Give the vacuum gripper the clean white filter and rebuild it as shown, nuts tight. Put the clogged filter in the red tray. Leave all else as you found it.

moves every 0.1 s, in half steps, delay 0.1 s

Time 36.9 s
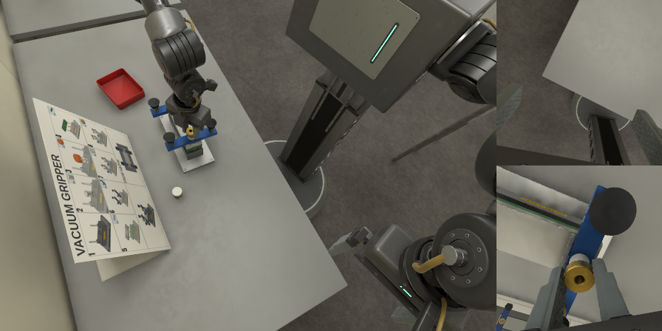C563 R481675361500600500592500460027e453583409 L557604255500600500433500574110e616526273

R500498500500372500500
R500498500500368500500
R500498500500368500500e504478494
R502498500500368500500
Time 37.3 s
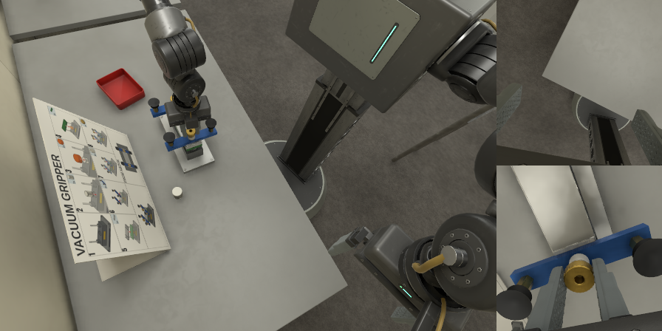C563 R480675361500600500586500552027e454579408 L557604255500600500433500574110e616526273

R502498500500368500500
R502498500500368500500e504478494
R502498500500368500500
R502498500500368500500
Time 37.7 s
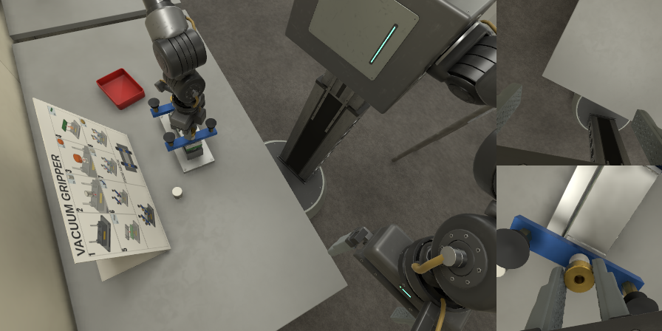C563 R480675360500600500516500599027e455575406 L557604255500600500433500574110e616526273

R502498500500368500500e506480492
R502498500500368500500
R502498502500368500500
R502498502500368500500e506478494
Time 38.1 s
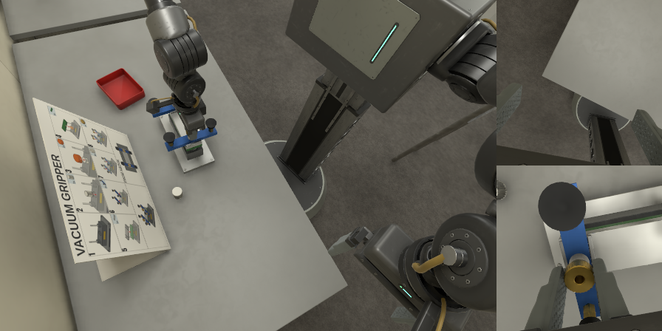C563 R480675360500600500443500582027e456572405 L557604255500600500433500574110e616526273

R502498502500366500500
R502498502500368500500
R502498502500368500500e502494498
R500498502500368500500
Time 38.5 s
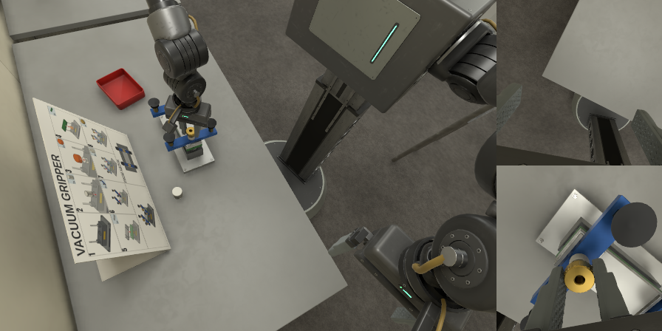C563 R480675360500600500400500509027e457569403 L557604255500600500433500574110e616526273

R500498502500368500500
R500498502500368500500e500502500
R500498502500368500500
R500498502500368500500
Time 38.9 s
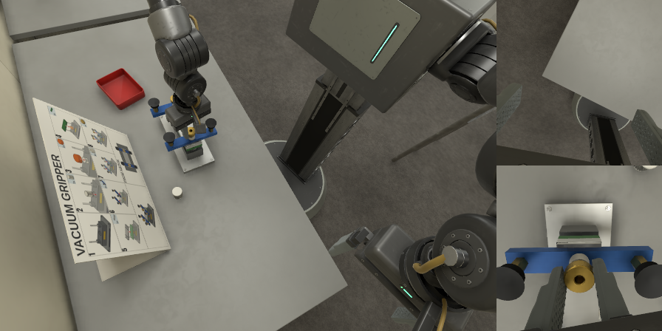C563 R481675360500600500437500422027e457568403 L557604255500600500433500574110e616526273

R500498502500368500500e498502504
R500498502500368500500
R500498500500378500500
R500498500500418500500
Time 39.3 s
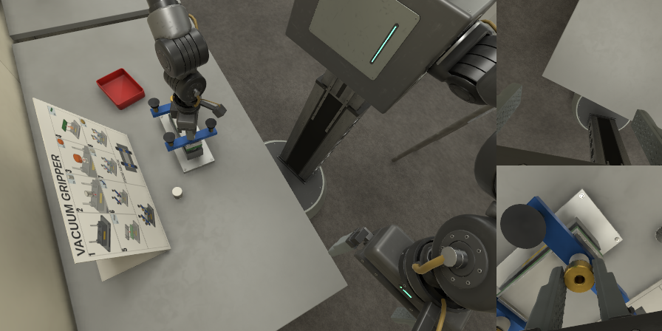C563 R481675360500600500518500402027e457568403 L557604255500600500433500574110e616527273

R500498500500462500500
hold
hold
hold
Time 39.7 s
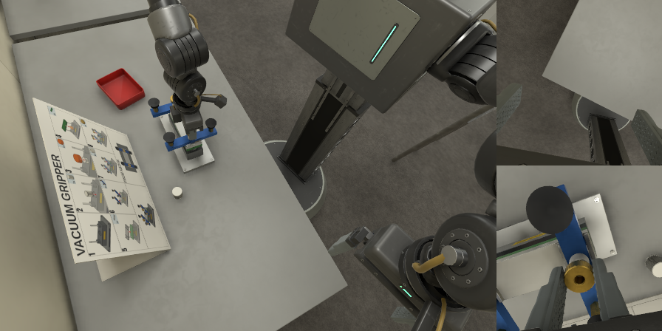C563 R481675360500600500534500406027e458567403 L557604255500600500433500574110e616526273

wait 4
R500496500500504500510
R500496500500514500500
R500498500500548500500
R500500500500584500500
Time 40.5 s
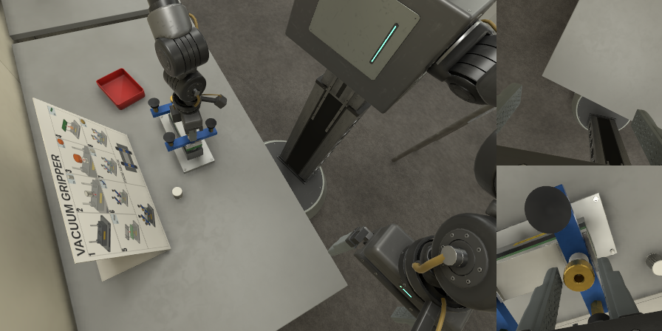C563 R481674360500600500528500404037e457567403 L557604255500600500433500574110e616526273

R500500500500612500500
R500500502500620500500
R500502500500624500500
R500500500500624500500e494516506
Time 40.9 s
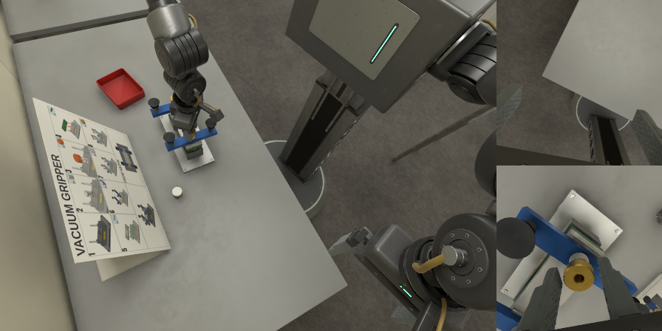C563 R481675360500600500467500405037e456570405 L557604255500600500433500574110e616526273

R500500500500626500500
R500500500500622500500
R500502502500624500500
R500500500500624500500e494514508
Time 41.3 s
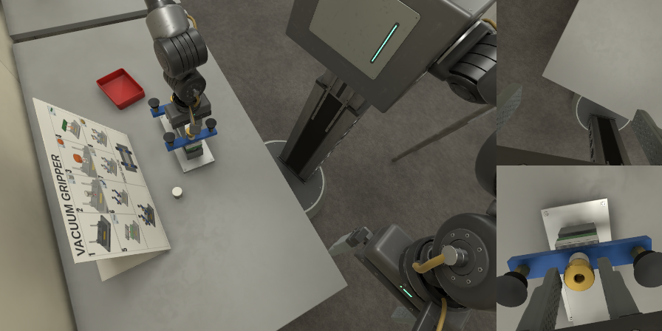C563 R481675360500600500405500468037e455575406 L557604255500600500433500574110e616526273

R500498500500624500500
R500500500500622500500
R500500500500624500500
R500500500500624500500e496514506
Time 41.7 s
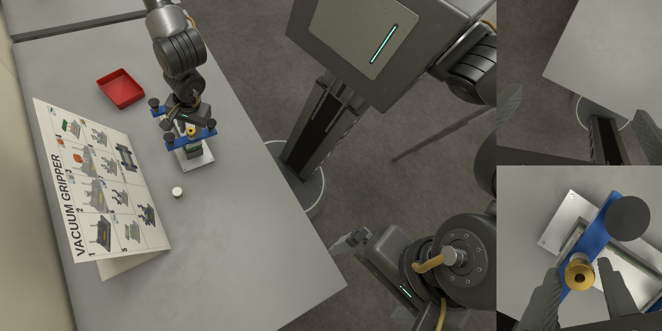C563 R480675360500600500412500547037e454578408 L557604255500600500433500574110e616527273

R500500502500626500500
R502500500500624500500
R502500500500624500500e498512502
R500500500500616500500e502490496
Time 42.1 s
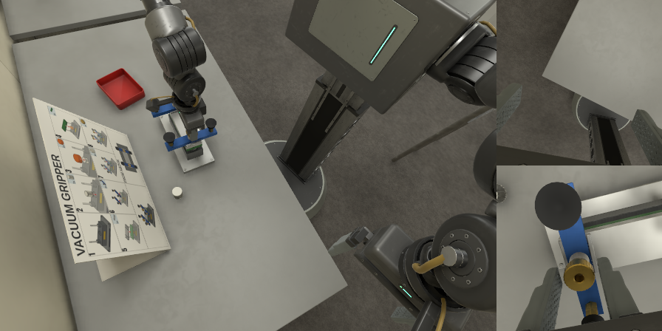C563 R481675360500600500475500597037e453581409 L557604255500600500433500574110e616527274

R500500502502578500500
R500500500500536500500
hold
R500500500500500500500
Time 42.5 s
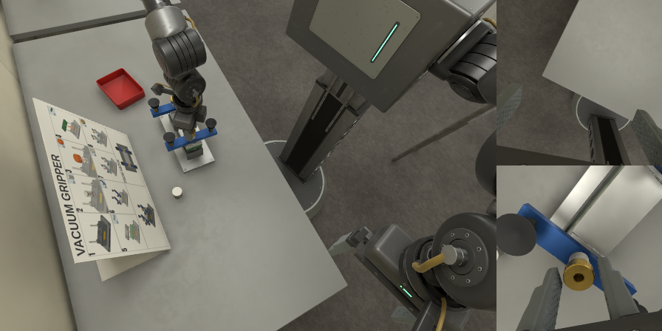C563 R481675360500600500520500598037e454580408 L557604255500600500433500574110e616526273

hold
R500500502500498500481
R500500500500494500500
R500498500500472500500
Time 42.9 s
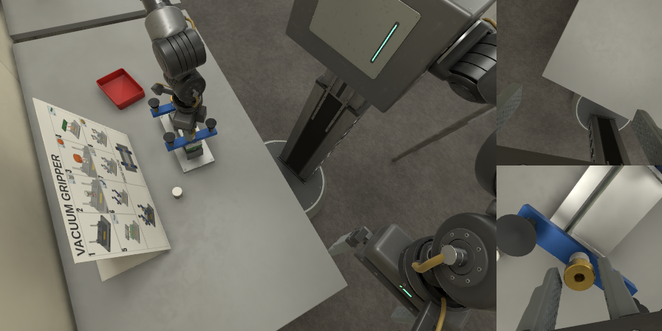C563 R481675360500600500520500598031e454580408 L557604255500600500433500574110e616526273

R500498500500432500500
R500498500500398500500e506482492
R500498500500380500500
R500498500500378500500
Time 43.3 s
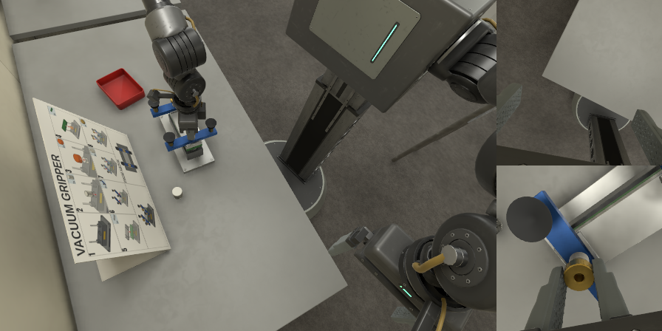C563 R481675360500600500473500596027e454577407 L557604255500600500433500574110e616526273

R500498500500378500500
R500498500500376500500e506478492
R500498500500374500500
R500498500500374500500
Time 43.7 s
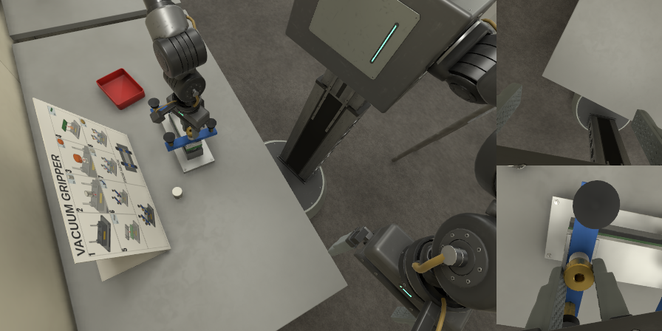C563 R480675360500600500411500546027e455574406 L557604255500600500433500574110e616526273

R500498500500376500500
R500498500500376500500e509478487
R500500500500376500500
R500500500500374500500
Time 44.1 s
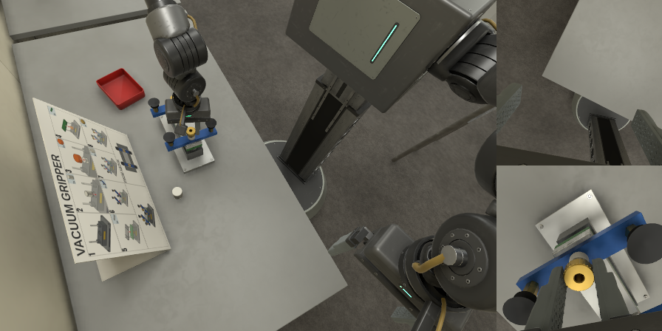C563 R480675360500600500403500476027e456571405 L557604255500600500433500574110e616526273

R502500500500374500500
R502498500500376500500
R502498500500376500500e504496496
R502496500500376500500
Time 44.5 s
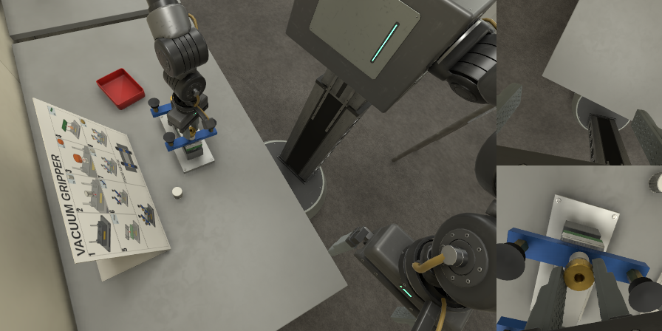C563 R480675360500600500461500408027e457568403 L557604255500600500433500574110e616526273

R500496500500374500500
R500496500500400500500
R500498500500446500500
R500498500500482500500
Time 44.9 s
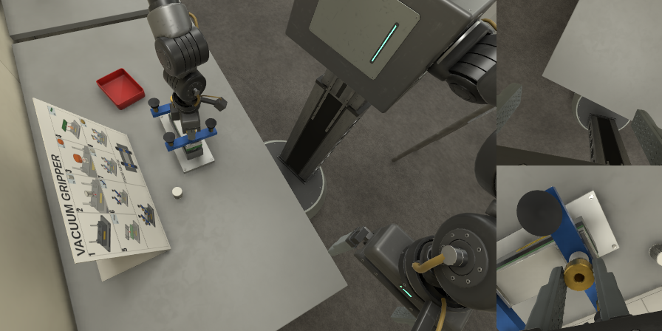C563 R480674360500600500528500404027e458566403 L557604255500600500433500574110e616526273

hold
hold
R502482498500508500500
R504466494500518500500
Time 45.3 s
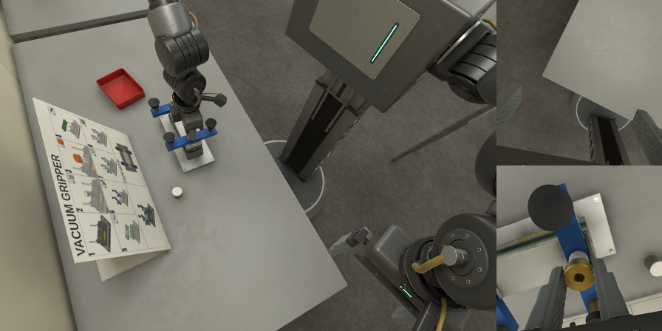C563 R480674360500600500535500406027e458565403 L557604255500600500433500574110e616526273

R507466482500546500500
R511480471500572500500
R516498463500596500500
R520512463500608500500
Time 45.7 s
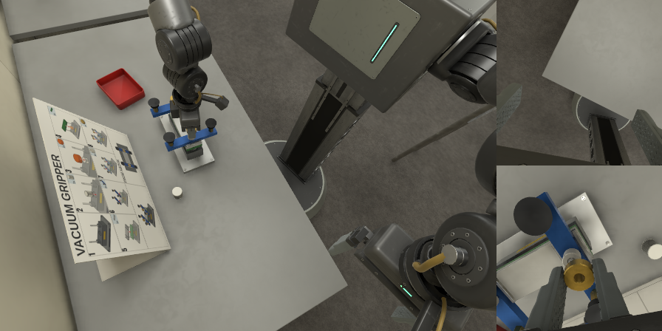C563 R482669357500600500509500400027e459564402 L557604255500600500433500574110e616526273

R524524465500614500500
R524528467500616500500
R528532470500616500500e512544467
R531536474500616500500e516546467
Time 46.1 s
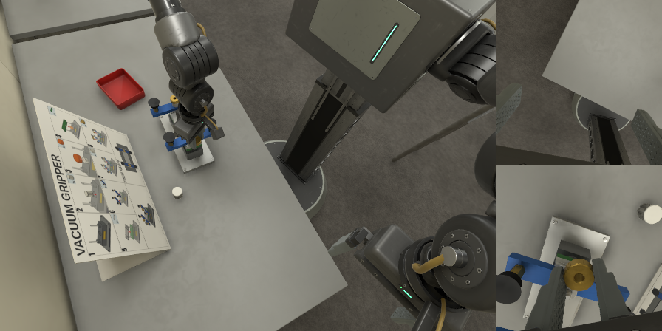C563 R486673350500600500433501426027e461573394 L557604255500600500433500574110e616526273

R533542478498616502500
R535546482498616500500
R535546484498616500500
R538552490500614500500
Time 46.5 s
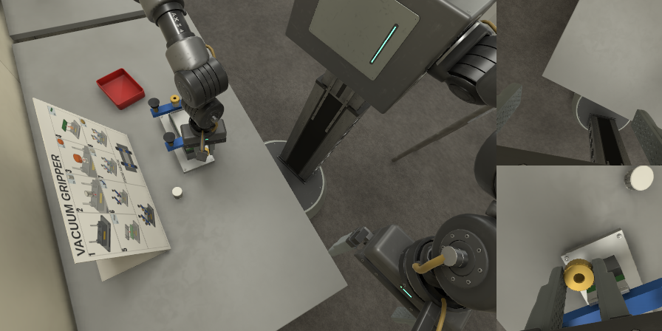C563 R493681345500600500400500493027e464584390 L557604255500600500433500574110e616527273

R542560494500616500500
R544568496500614500500
R542576498500606500500e525578485
R538580500500594500500
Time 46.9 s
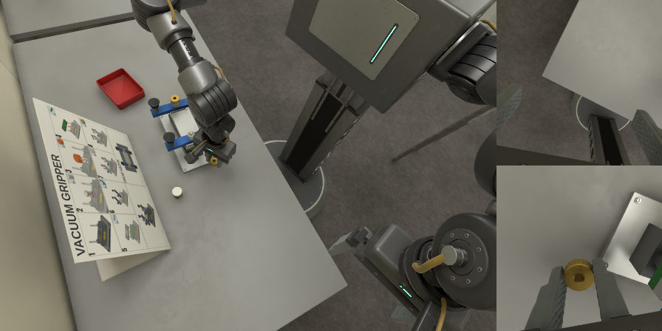C563 R500693344500600500423500564027e468599386 L557604255500600500433500574110e616526273

R526572501500566502500
R516560503500538502500
R506540502498514500500
R502526502
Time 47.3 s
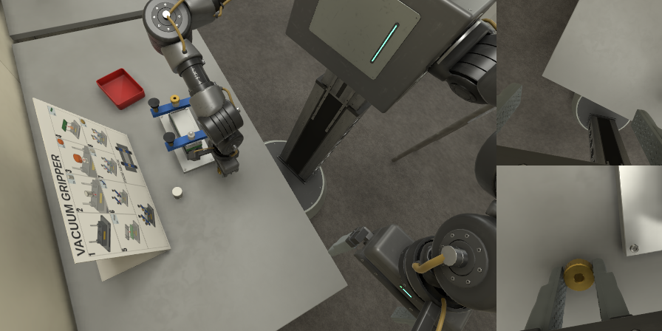C563 R505705344500600500453499588027e471608385 L557604255500600500433500574110e616526273

R498512500500502500500
hold
hold
hold
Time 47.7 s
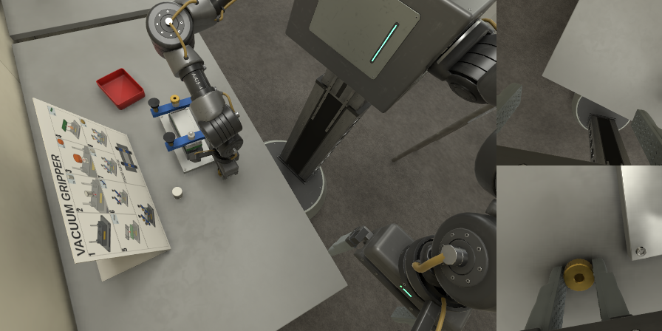C563 R505709344500600500456500590027e472610385 L557604255500600500433500574110e616526273

R500500500500500500517
hold
hold
hold
hold
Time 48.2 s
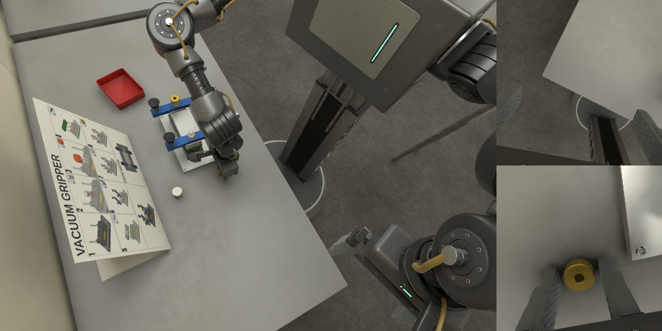C563 R505709344500600500456500590044e472610385 L557604255500600500433500574110e616526273

hold
R500488502
R500468502
R498436500500502500500
R494410500500506500500e480430499
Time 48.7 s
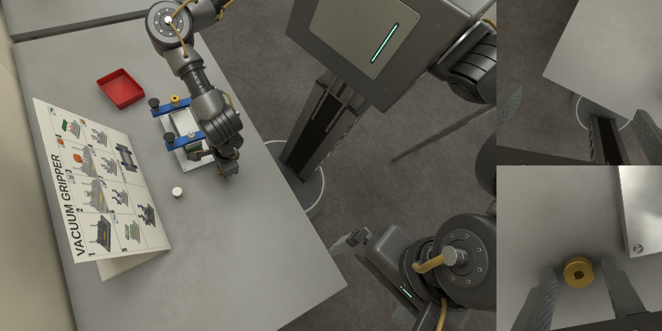C563 R505706344500600500455500590044e471609386 L557604255500600500433500574110e616526273

R482392501500516500500e474404503
R468388506500532500500e471396514
R450392511500552500500e469394526 Le500500500
R435402515500570500500e466404542 Le498500500
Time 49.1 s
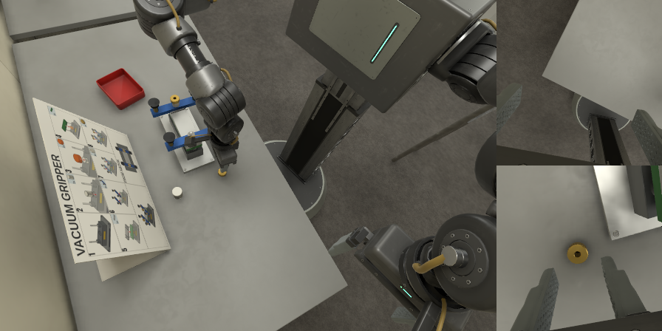C563 R501685345500600500469500595044e465588388 L557604255500600500433500574110e616526273

R421416524502588498500e463410554
R416430534502600498500e463434564
R412442543502612500500e464438572
R421458550500616500500e466456576
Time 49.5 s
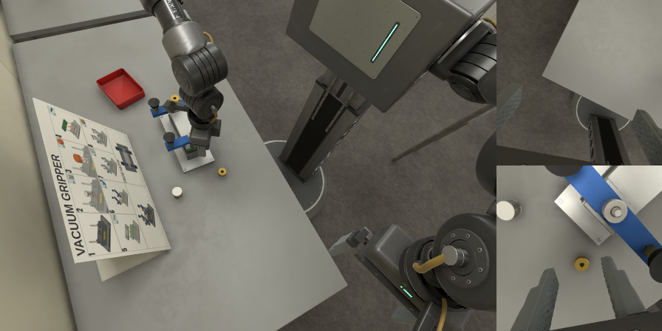C563 R488671349500600500519500598044e460576396 L557604255500600500433500574110e616526273

R429470558500616500500e468474576
R437480567500618500500e468492580
R448490575500616500500e472486582
R456498582500616500500e474492585
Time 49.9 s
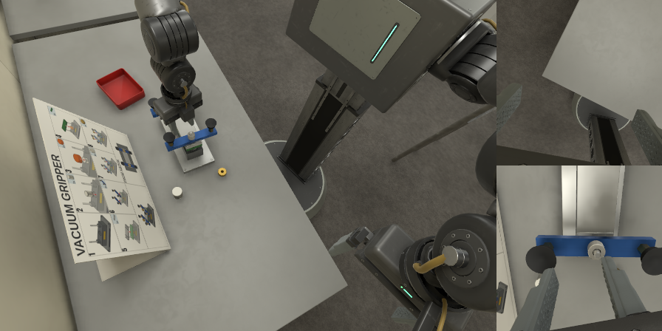C563 R474664360500600500582500557044e453571411 L557604255500600500433500574110e616526273

R465506592500618500500e475502593
R475514597502616500500e477518595
R483522597502608500500e481522593
R491528587500592500500e488526581
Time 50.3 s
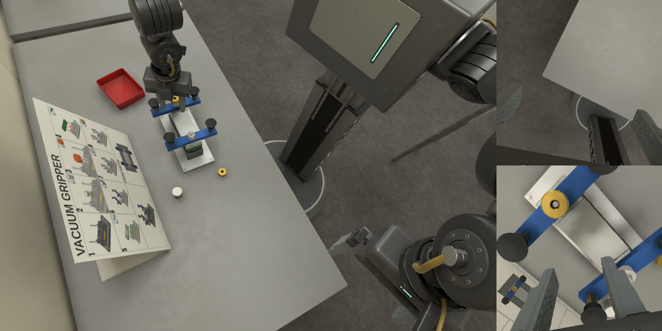C563 R467665376500600500599500484044e449571429 L557604255500600500433500574110e616526273

R497534564500566500500
R500536536500538500500
R501534514
R500532504
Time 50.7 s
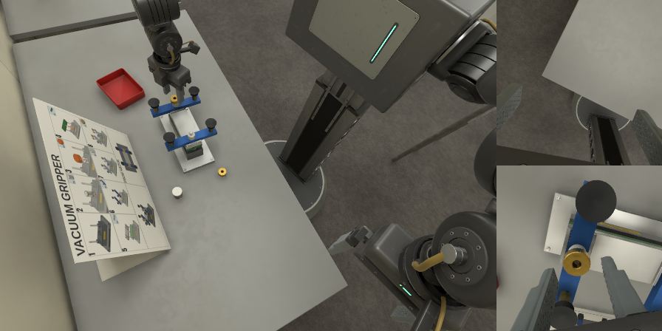C563 R466671389500600500580500440044e447576441 L557604255500600500433500574110e616527273

R500524500500500500500
R500514500
hold
hold
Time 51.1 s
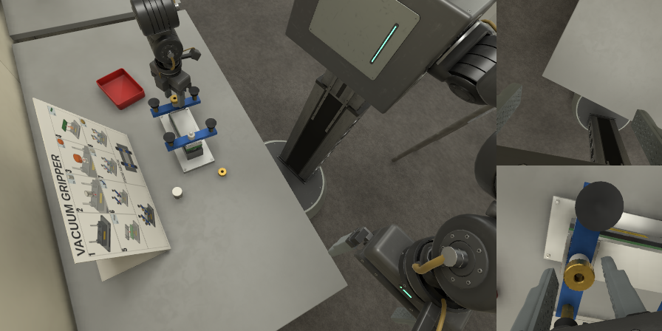C563 R466676390500600500579500439044e447579441 L557604255500600500433500574110e616526273

hold
R500498498500498500474
R500498498500488500500
R500500500500450500500
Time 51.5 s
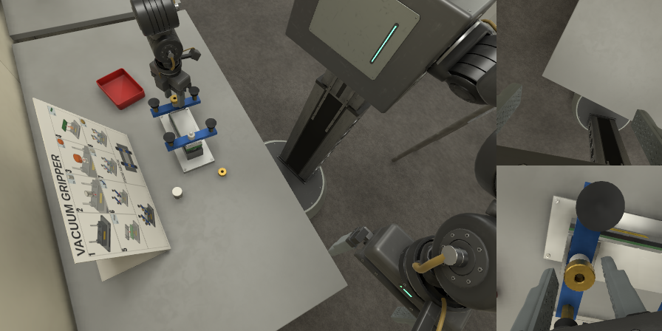C563 R466676390500600500581500441036e447579440 L557604255500600500433500574110e616526273

R500500500500410500500e500492498
R500500502500384500500
R500500502500374500500
R500500502500372500500e502488494
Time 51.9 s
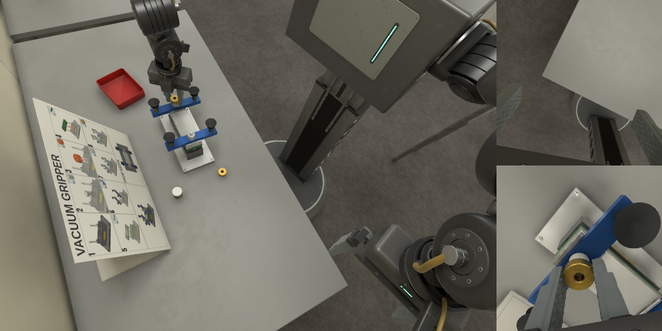C563 R466676390500600500600500504027e447578440 L557604255500600500433500574110e616526273

R500500502500372500500
R500500502500372500500
R500500500500372500500
R498500500500372500500e502490494
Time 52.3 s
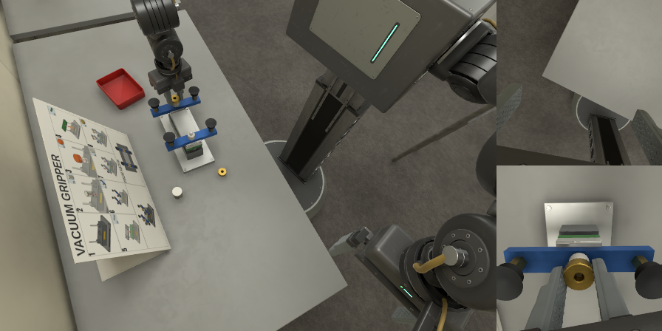C563 R466676390500600500571500571027e447577439 L557604255500600500433500574110e616526273

R498500500500372500500
R498500500500372500500
R498500500500372500500e502490494
R498500500500370500500
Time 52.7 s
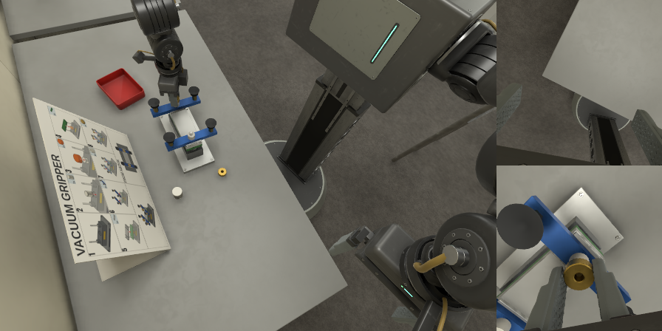C563 R466676390500600500483500599027e447575439 L557604255500600500433500574110e616526273

R498500500500370500500
R498500500500370500500e500506500
R498500498500370500500
R500500498500372500500
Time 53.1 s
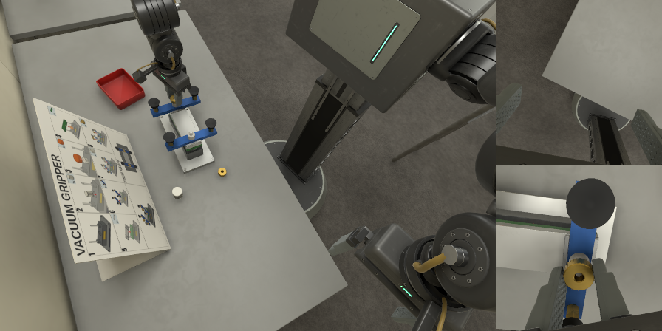C563 R466676390500600500414500552027e447575438 L557604255500600500433500574110e616526273

R500500498500372500500
R500500498500372500500
R500500498500370500500
R500500498500372500500e498504504
